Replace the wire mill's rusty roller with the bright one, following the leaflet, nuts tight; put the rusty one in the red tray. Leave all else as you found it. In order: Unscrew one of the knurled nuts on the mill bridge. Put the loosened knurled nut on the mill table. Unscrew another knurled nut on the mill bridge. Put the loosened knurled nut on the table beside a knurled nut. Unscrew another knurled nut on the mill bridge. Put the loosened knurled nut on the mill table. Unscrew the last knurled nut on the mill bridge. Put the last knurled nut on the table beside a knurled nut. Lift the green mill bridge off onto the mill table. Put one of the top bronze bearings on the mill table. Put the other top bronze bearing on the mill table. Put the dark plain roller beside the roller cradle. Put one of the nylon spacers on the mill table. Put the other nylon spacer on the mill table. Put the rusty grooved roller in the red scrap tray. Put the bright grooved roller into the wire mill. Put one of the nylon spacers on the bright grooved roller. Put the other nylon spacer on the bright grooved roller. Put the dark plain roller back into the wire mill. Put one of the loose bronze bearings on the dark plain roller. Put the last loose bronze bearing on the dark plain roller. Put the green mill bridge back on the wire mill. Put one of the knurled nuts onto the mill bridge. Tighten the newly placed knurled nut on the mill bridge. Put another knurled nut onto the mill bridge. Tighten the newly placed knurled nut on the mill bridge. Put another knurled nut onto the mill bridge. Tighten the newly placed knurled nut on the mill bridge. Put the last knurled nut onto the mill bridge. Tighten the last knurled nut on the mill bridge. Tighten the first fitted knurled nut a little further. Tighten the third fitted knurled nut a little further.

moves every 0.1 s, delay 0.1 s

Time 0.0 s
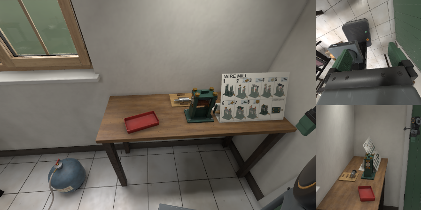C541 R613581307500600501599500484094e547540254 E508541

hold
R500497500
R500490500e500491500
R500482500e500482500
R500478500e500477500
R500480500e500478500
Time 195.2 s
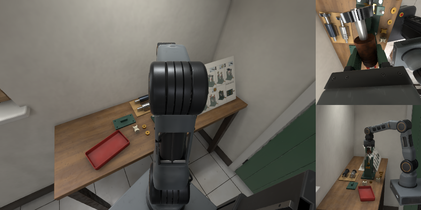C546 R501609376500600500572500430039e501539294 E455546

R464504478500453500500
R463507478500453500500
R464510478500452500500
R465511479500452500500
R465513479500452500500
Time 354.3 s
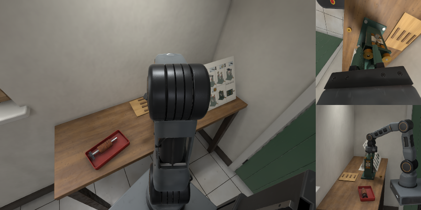C546 R500622368500600500416500554023e501538290 E455546

R500500500501547500500
R500500500501556500500
R500500500500556500500
R500500500500557500500
R500500500500557500500
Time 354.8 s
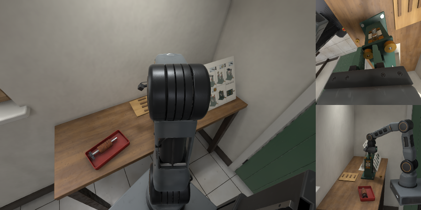C546 R500622368500600500485500599023e501538290 E455546

R500500500500557500500
R500500500500557500500
R500500500500557500500
R500500500500557499500
R500500500500557499500
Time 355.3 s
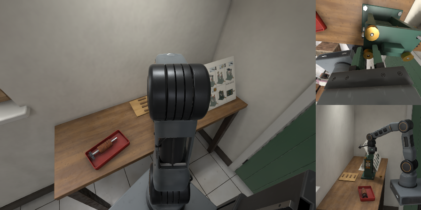C546 R500622368499600500579501562023e501538290 E455546

R500500500500557499500
R500500500501557499500
R500500500501557499500
R500500500500557499500
R500500500500557500500
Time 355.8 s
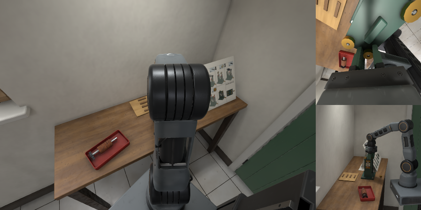C546 R500622368500600500593500463023e501538290 E455546

R500500500500556500500
R500500500500557499500
R500500500500557499500
R500500500500557499500
R500500500500557500500
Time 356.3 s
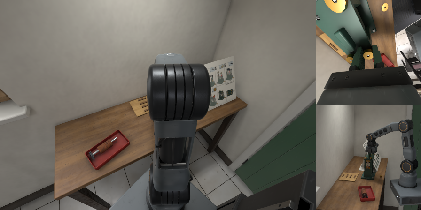C546 R500622368500600500514500401023e501538290 E455546

R500500500500557500500
R500500500500557499500
R500500500500554499510
R500500500500539500500
R500500500500523500500
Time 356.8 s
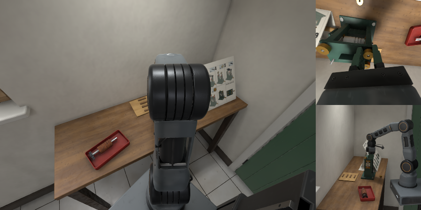C546 R500622368500600500424500435023e501538290 E455546

R500500500500510500500
hold
hold
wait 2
R500500500500477500500
R500500500500454500500
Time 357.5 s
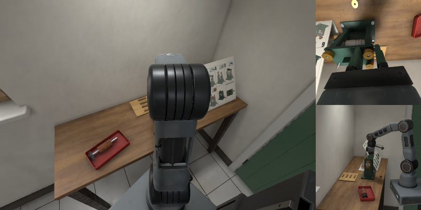C546 R500622368500600500416500446033e501538290 E455546

R500500500500444500500
R500500500500443500500
R500500500500443500500
R500500500500443500500
R500500500500443500500
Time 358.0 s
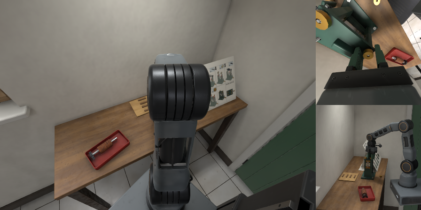C546 R500622368500600500496500400033e501538290 E455546

R500500500500443500500
R500500500499443500500
R500499500499443500500
R500500501500443500500
R500500500500443501500
